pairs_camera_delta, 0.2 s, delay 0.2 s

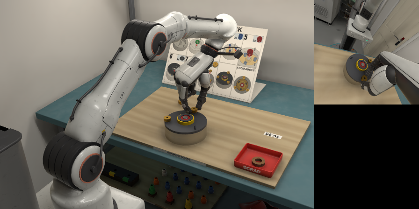R 131 9 1383, 6 88 47, -89 27 -38, 8, tips 22 47 176, 22 88 177, 10 64 88, -15 61 79, -31 60 72. Base. Camera 776, -6 -87 -49

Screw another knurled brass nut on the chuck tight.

position x=+1 y=-1 z=+0 rotation rx=+1.8 ry=+13.5 rz=+7.9 grip=-8 thumb thumb_x=+1 thumb_y=+7 thumb_z=-2 index index_x=+1 index_y=-6 index_z=-1 middle middle_x=+0 middle_y=-1 middle_z=+1 ring ring_x=+0 ring_y=+1 ring_z=+0 little little_x=+1 little_y=+0 little_z=+0
